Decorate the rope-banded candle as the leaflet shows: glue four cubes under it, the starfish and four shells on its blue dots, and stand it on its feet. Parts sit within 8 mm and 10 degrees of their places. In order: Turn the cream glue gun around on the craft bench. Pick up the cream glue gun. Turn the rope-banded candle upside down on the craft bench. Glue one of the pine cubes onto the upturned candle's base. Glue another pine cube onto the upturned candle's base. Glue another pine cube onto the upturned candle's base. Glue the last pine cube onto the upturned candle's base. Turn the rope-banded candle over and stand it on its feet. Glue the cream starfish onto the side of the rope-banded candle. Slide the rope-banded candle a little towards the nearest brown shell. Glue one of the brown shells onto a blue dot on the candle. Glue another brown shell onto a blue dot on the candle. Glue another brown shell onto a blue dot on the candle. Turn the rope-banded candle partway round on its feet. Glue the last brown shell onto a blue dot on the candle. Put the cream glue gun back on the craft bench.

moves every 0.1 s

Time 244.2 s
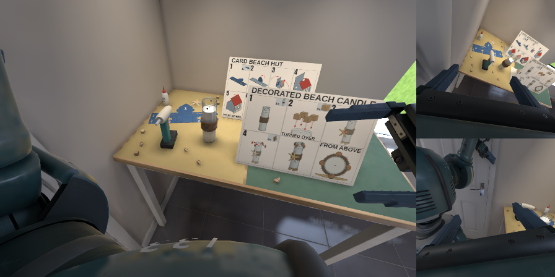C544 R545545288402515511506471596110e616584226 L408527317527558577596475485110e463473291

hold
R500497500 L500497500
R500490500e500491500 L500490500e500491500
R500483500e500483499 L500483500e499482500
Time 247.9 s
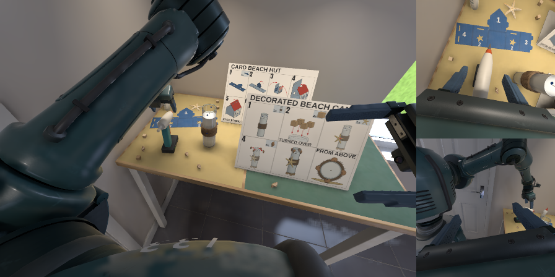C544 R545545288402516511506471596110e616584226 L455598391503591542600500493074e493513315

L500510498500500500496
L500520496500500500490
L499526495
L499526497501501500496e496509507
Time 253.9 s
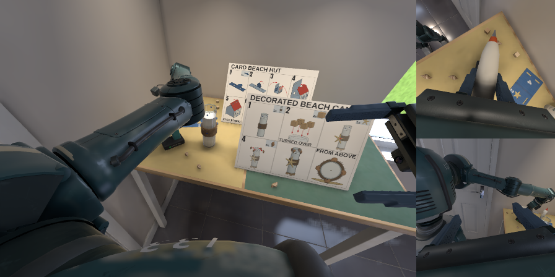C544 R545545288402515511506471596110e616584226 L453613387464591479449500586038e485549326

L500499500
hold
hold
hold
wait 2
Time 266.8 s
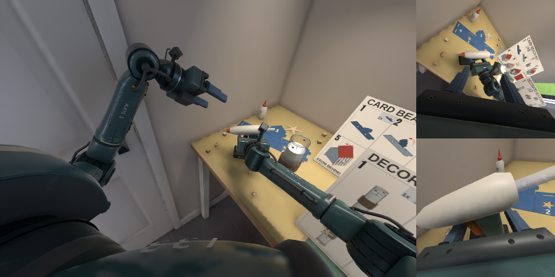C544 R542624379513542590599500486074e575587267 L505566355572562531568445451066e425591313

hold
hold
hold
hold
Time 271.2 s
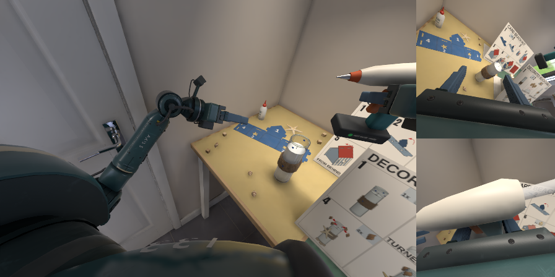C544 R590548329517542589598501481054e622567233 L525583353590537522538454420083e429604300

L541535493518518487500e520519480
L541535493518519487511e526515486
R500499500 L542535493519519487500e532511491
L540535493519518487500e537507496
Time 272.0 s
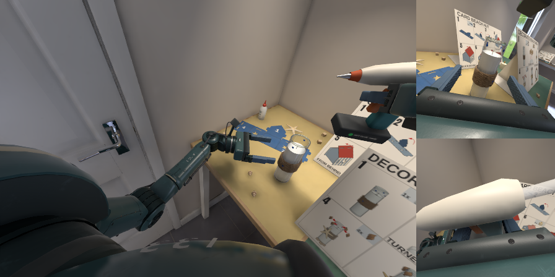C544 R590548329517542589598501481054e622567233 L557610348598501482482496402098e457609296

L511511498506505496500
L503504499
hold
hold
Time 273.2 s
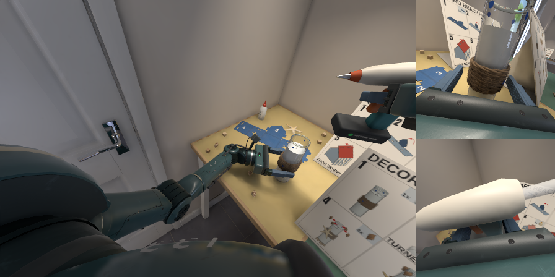C544 R590548329517542589598501481054e622567233 L576622343598500479479500402092e475603298

L514502497
L505501498501500500497
hold
L499500500500500500475
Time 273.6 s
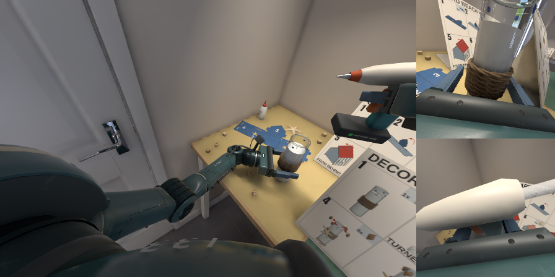C544 R590548329517542589598501481054e622567233 L578623342598500479479501402085e478602298

hold
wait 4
L500499501500500500492
hold
hold
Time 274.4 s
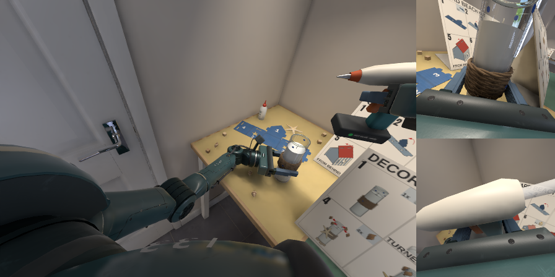C544 R590548329517542589598501481054e622567233 L578623342598500479479500402070e478602298

hold
hold
L500490500498500501500
L500481500495500503500
L499479498486500508500
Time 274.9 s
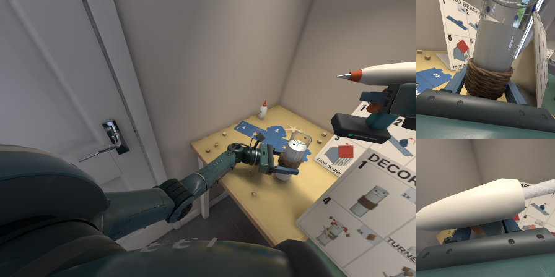C544 R590548329517542589598501481054e622567232 L578619342598502479479496402070e476603298

L498484495477500513500
L496490491472500517500e487504502
L495493488470500518500
L493496486469499517500
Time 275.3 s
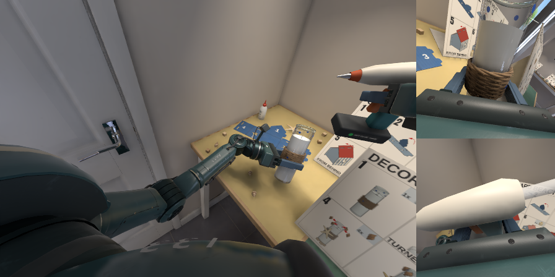C544 R590548329517542589598501481054e622567233 L577615339596516476485456411070e471604299

L493496484469499517500
L492497482470500518500
L491497480470500518500
L490497479469500518500
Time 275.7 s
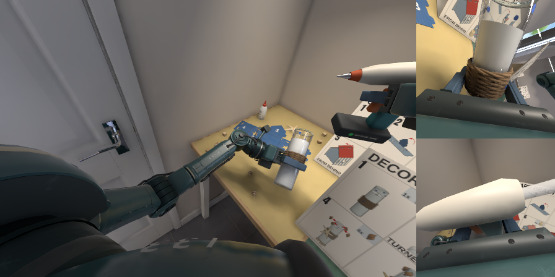C544 R590548329517542589598501481054e622567233 L574614331590527467502421439070e466604301

L490497478469500518500
L491495478470500517500e499500500
L490495477470499517500
L490494477470499518500
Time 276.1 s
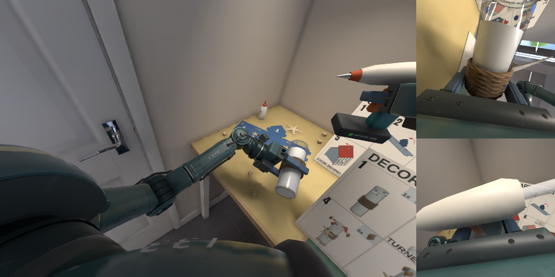C544 R590548329517542589598501481054e622567233 L570613322583532454525405479070e465604302

L490493477470500518500
L491491478470500517500
L490492478469500518500
L490492478469500518500
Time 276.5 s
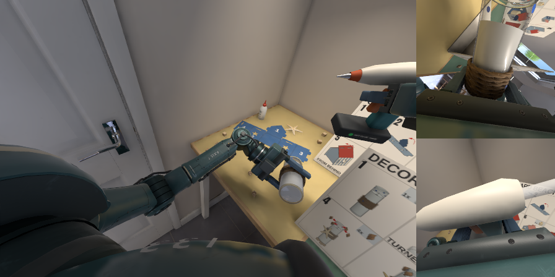C544 R590548329517542589598501481054e622567233 L566611313574529440549416521070e464604302

L491491479470500517500
L492491481470500517500e502504493
L493493483470500518500
L494495485470500518500
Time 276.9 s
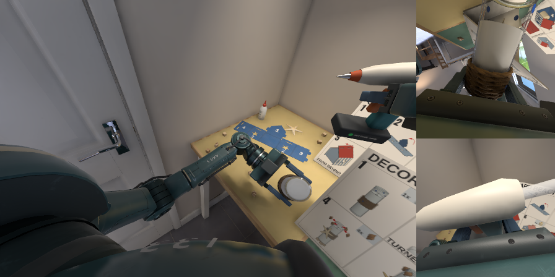C544 R590548329517542589598501481054e622567233 L562608305568518429567447552070e464606300

L495498486470500517500
L496501490471500517500
L497505493473500516500
L498511497482500511500
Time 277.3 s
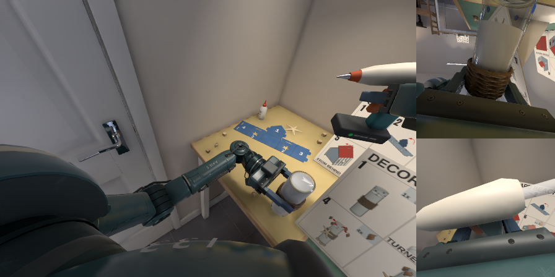C544 R590548329517542589598501481054e622567233 L561609300566503425575491565070e464607297

L499516498491500505500
L500511499
hold
L500502500
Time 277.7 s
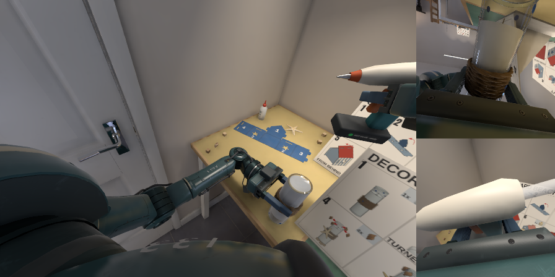C544 R590548329517542589598500481054e622567233 L561613300565500424576499565070e465608296

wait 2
L500504500
L500506500
L500499500500500500500
hold
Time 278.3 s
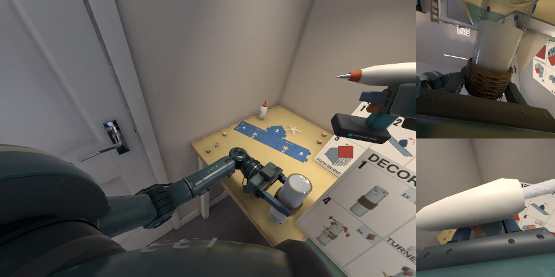C544 R590548329517542589598500481054e622567233 L561613300565499424576499565070e465608296

L500499500500500501500
hold
L500499500
hold
L500500500500500500522
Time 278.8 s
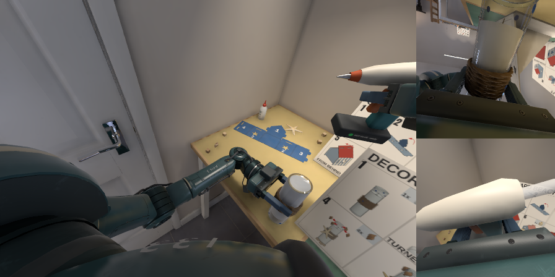C544 R590548329517542589598501481054e622567233 L560613300565500424576500565070e465608296

hold
hold
hold
hold
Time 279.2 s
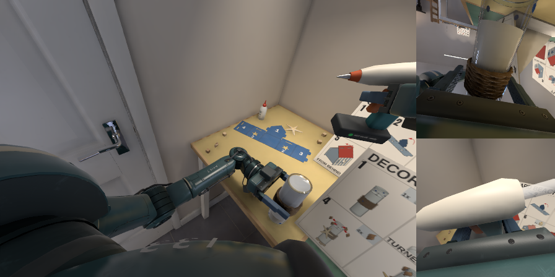C544 R590548329517542589598501481054e622567233 L561613300565499424576500565092e465608296

hold
L498500501
L492500509
L485500517
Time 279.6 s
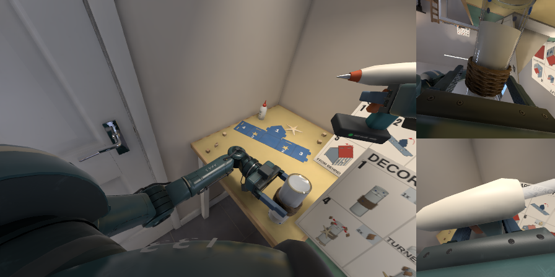C544 R590548329517542589598501481054e622567233 L558613303565500424576500565092e464607297

L481500522
L480500523501500500500
L480500522505502500500
L480501522510504500500
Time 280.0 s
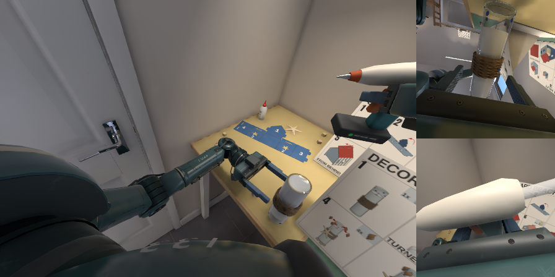C544 R590548329517542589598501481054e622567233 L550613312564503423577497564092e460605302

L478504523517507500500
L475508526524510500500
L474509528528512500500
L474509528528513500491
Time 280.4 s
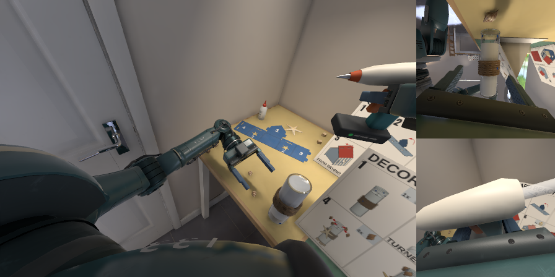C544 R590548329517542589598501481054e622567233 L540616323553531421585477547092e458597312

L474509529528512500500
L474509530529512500488
L473509532529512500500
L473508533529512500492e488486511
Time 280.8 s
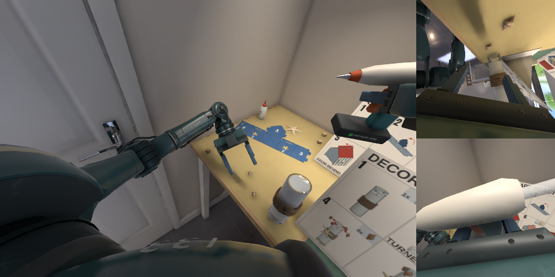C544 R590548329517542589598501481054e622567233 L529620336539562432591463519072e454588320

L473506534528512500500
L472504535528512500492
L472503536528512500500
L472502538529512500493
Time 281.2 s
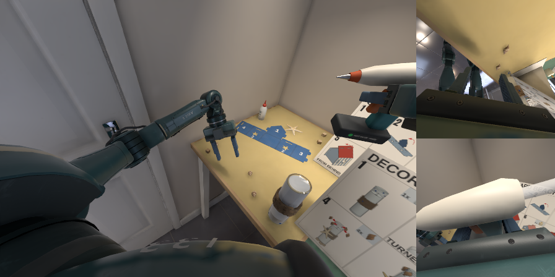C544 R590548329517542589598501481054e622567233 L517622351530585457591462486056e447583323

L472502538529512500500
L473501538528512500495
L474502536528512500500
L475504535528512500500
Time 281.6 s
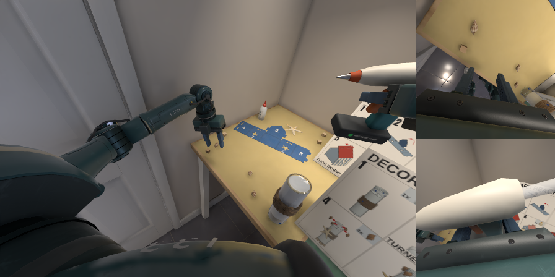C544 R590548329517542589598501481054e622567233 L506623367525596491586474456048e436579324

L478508531528512500500
L482512528528511500500
L488518521527511500500
L493522514524510500500
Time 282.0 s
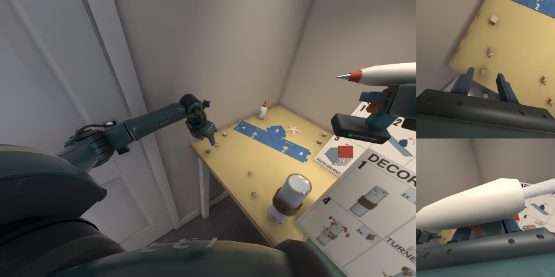C544 R590548329517542589598501481054e622567233 L499629378526593525577496436048e425580321

L497524506514506500500
L499523502
L500514501
hold
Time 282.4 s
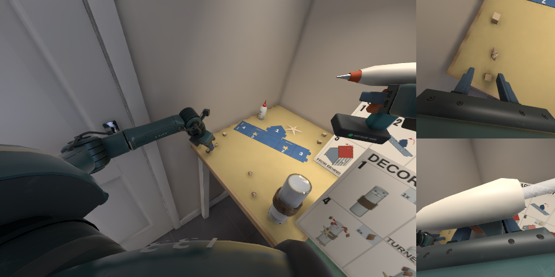C544 R590548329517542589598501481054e622567233 L499636379527591532575501434048e422583318

L499500499
hold
hold
L501502499
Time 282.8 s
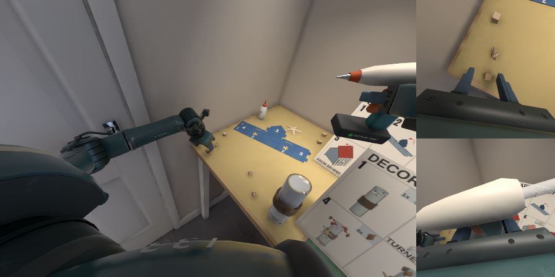C544 R590548329517542589598501481054e622567233 L499636378527591532575500434048e422583318

L502504498500500499500
L502505497
L502505497501501500482
L502505497500501500500
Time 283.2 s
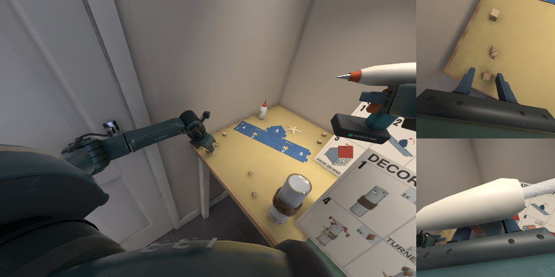C544 R590548329517542589598501481054e622567233 L500638377528591532574500433040e422584317

L501505497
L501505498
L501505499
L500505500
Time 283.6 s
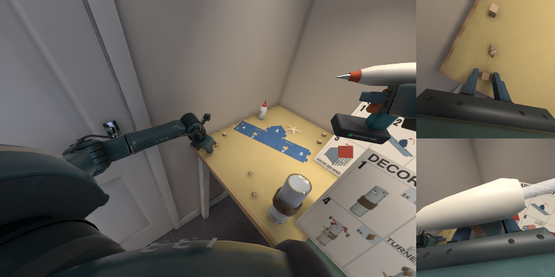C544 R590548329517542589598501481054e622567233 L500640377528591531574500433030e423584317

L500505500
L500505500
L500505500
L499505500
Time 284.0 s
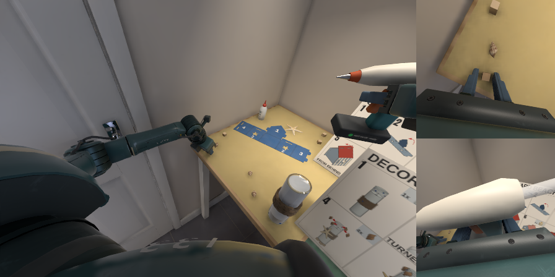C544 R590548329517542589598501481054e622567233 L500642377528591531574500433030e423585316

L500505499
L500500500
hold
hold
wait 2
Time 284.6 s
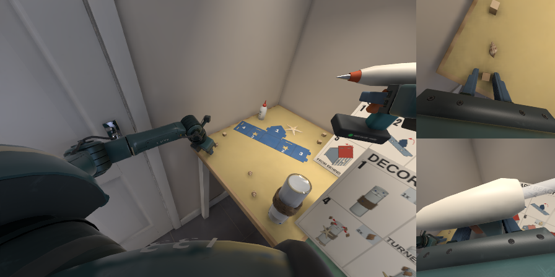C544 R590548329517542589598501481054e622567233 L500642377528591531574500433030e423585316

hold
L500499500
L500499500500500500482
hold
L499499500
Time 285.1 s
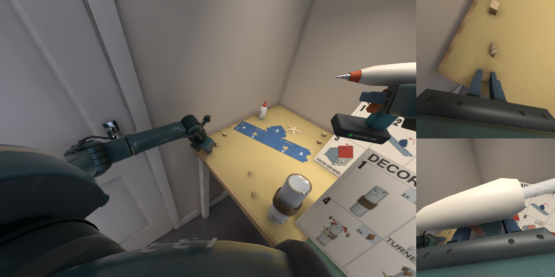C544 R590548329517542589598501481054e622567233 L500642377528591531574500433015e423585316

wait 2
L500500499500500500497
hold
L500500500
hold
L501498500
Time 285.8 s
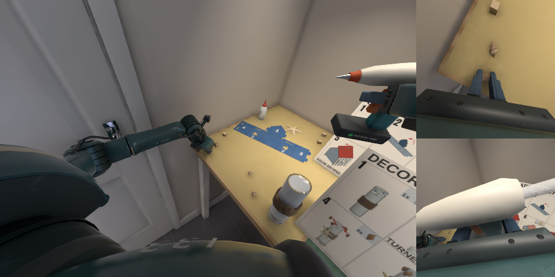C544 R590548329517542589598501481054e622567233 L500642377528591531574500433015e423585316

L500488500501500499500
L501477499501502498500
L505465497502507493500
L511458493502512487500
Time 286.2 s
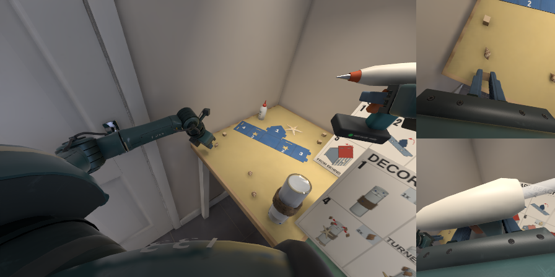C544 R590548329517542589598501481054e622567233 L501631376537588531570496428015e420582317

L518453488503515484500
L523452483504516483500
L526452479504516484500
L527453478503516484500
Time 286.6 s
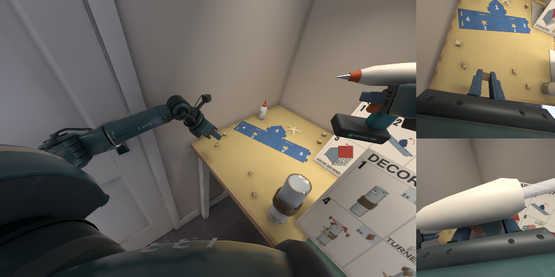C544 R590548329517542589598501481054e622567233 L511611368562575524550487414015e413578316

L527452477503515485500
L526452477503514485500
L525452477503514486500
L525451476503514485500
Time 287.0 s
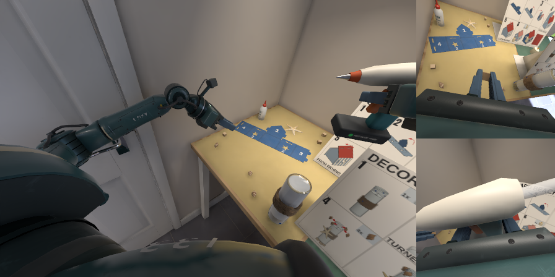C544 R590548329517542589598501481054e622567233 L522590358580559512527483405015e413577316

L523451476503514485500
L522451477503514486500
L521449477503514486500
L520449478503513486500
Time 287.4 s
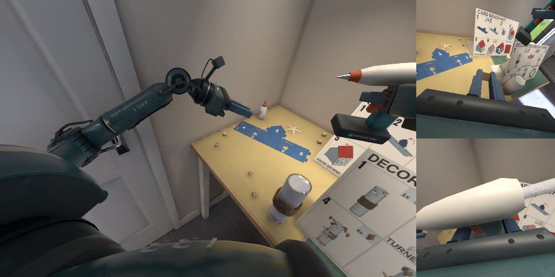C544 R590548329517542589598501481054e622567233 L531569348591541497504484401015e418577319

L520449477503514485500
L521450477503514485500
L523451476503515484500
L525454475503516483500
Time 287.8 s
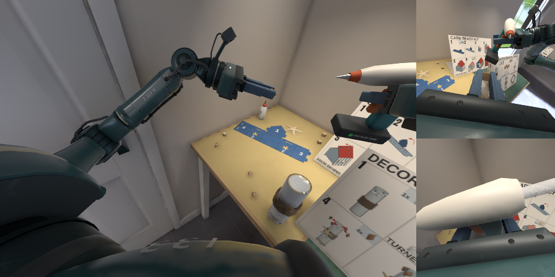C544 R590548329517542589598501481054e622567233 L540549338595520478480491403015e428578323

L529462475504517483500
L532473477504516484500
L530486482502511489500
L523496488501504495500
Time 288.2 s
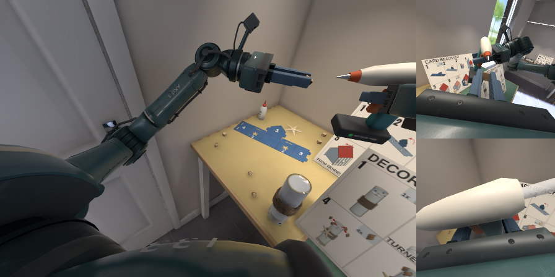C544 R590548329517542589598501481054e622567233 L552539330592504461461500408015e446581325

L512500494
hold
L500500500500500500500
hold
L500499499
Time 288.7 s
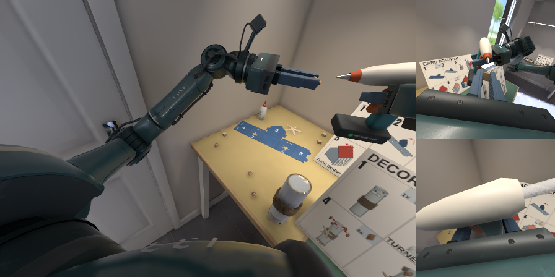C544 R590548329517542589598501481054e622567233 L554539329592503461461501408015e448581325

L502493497
L504487496499500500500
L508486494
L511491493
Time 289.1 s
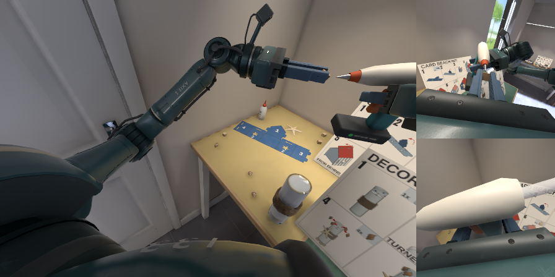C544 R590548329517542589598501481054e622567233 L557534327592503461461500408015e450579326

L508495496
hold
hold
R500499500500500500490
hold
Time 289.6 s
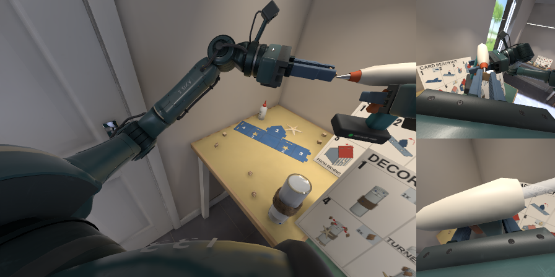C544 R590548329517542589598500481053e622567233 L558534326592503461461500408015e452578326

hold
hold
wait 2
R499499499500500500508
hold
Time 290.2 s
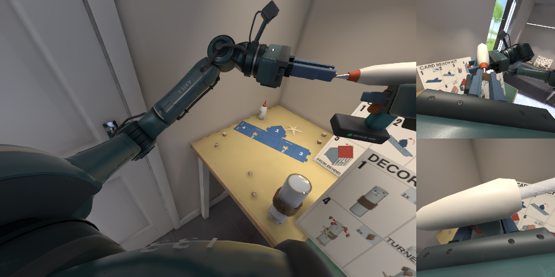C544 R590548329517542589598500481050e622567233 L558534326592503461461500408015e452578326

R499499500500500500508
R500499500
R500500500500500500508
hold
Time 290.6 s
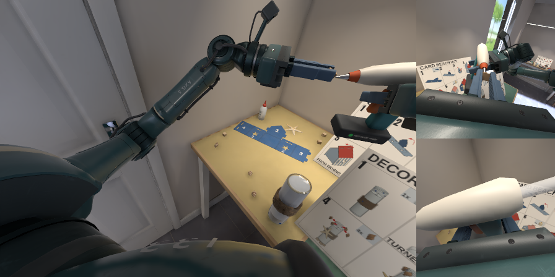C544 R590548329517543589598500481052e622567233 L558534326592503461461500408015e452578326

R500499499500500500508
hold
R500499500500500500508
hold
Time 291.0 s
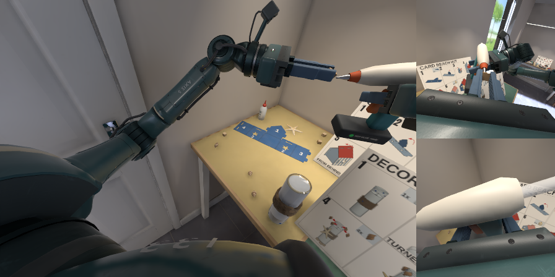C544 R590548329517543589598500481054e622567233 L558534326592503461461500408015e452578326

R500499500500500501508
hold
R500499499500500500508
L498500500
L489500504500500502500
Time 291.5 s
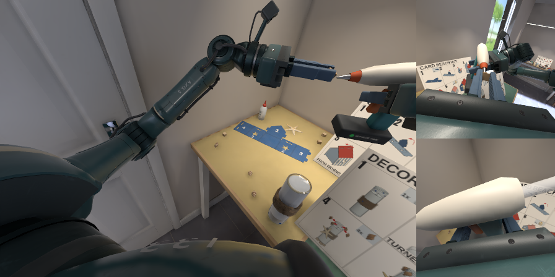C544 R590548329517543589598500481055e622567233 L558534327592503461461500408015e452578326

L481502507501499505500
L480512504504497512500
L485525497506495521500
L495538489507493526500
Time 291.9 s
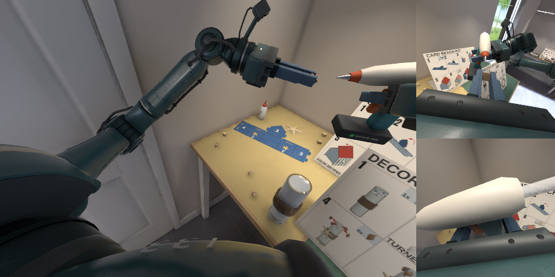C544 R590548329517543589598500481055e622567233 L551539328591521465465498406015e443573328

L503547481507493528500
L506552476507493528500
L507552474507493528500
L505550475507493528500
